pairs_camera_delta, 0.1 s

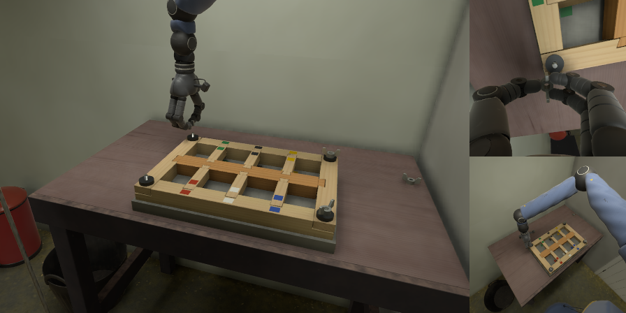R -156 -100 1068, -2 89 45, -53 37 -77, 11, tips 0 -22 158, 15 12 161, -15 11 161. Base. Camera 499, 3 -89 -45

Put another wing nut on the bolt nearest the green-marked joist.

position x=+0 y=+3 z=-1 rotation rx=-0.3 ry=+0.0 rz=+0.0 grip=-11 thumb thumb_x=+0 thumb_y=+8 thumb_z=-3 index index_x=+0 index_y=-9 index_z=-5 middle middle_x=+0 middle_y=-9 middle_z=-5
